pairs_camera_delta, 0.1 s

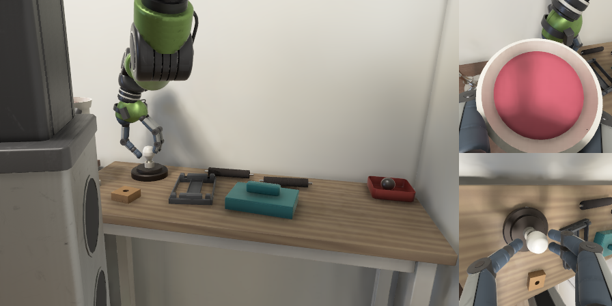R -232 -9 1027, 34 92 21, 93 -28 -25, 40, tips 0 -29 145, 12 28 147, -12 28 147. L -388 -77 903, 35 48 80, 87 16 -47, 81, tips 0 50 145, 12 -46 147, -12 -50 146. Base. Camera 369, 2 -96 -29

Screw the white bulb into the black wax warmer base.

R: position x=+1 y=+1 z=-2 rotation rx=+0.5 ry=-33.2 rz=-9.5 grip=-1 thumb thumb_x=+0 thumb_y=+1 thumb_z=+0 index index_x=+0 index_y=+0 index_z=+0 middle middle_x=+0 middle_y=+0 middle_z=+0 | L: position x=+0 y=-1 z=-1 grip=-15 thumb thumb_x=+0 thumb_y=-24 thumb_z=-2 index index_x=+0 index_y=+17 index_z=-2 middle middle_x=+0 middle_y=+21 middle_z=-1 | base forward=+0 left=+0 turn_left=+0.0
